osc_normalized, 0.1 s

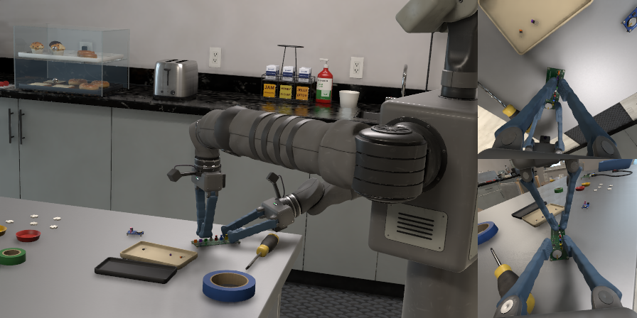R 596 -124 25, 47 82 -32, 87 -50 0, 24. L 637 -69 33, 0 0 -100, 86 -51 0, 3. Camera -397 1285 615, 56 -80 -22, -81 -58 5

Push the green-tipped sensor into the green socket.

[0.000, 0.000, 0.000, 0.000, 0.000, 0.000, 0.61, 0.000, -0.001, -0.007, 0.000, 0.000, 0.000, 0.95]
